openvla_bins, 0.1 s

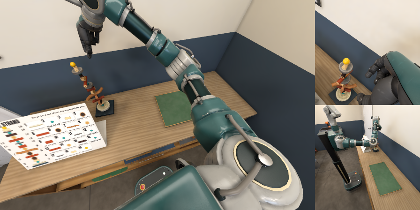R -292 -221 436, -30 71 63, -60 -66 45, 21, tips 15 22 124, 15 72 125, 6 43 74, -10 40 66, -21 39 59. Base. Head -28 55. Camera 687, 0 -57 -82

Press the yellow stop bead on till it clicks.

done
